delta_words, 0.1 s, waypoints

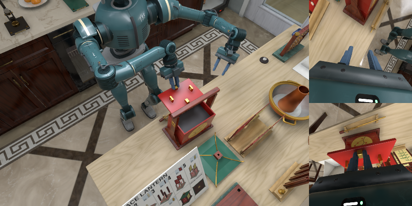R 99 825 597, 22 91 -36, 84 1 54, 16. L 354 866 729, -27 89 -36, -80 0 60, 45. Base. Camera 1064, -1 86 52, 100 1 0

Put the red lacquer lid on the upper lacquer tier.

R right 5 down 3 near 8 tipaway 0 close 15 L right 0 B500500500
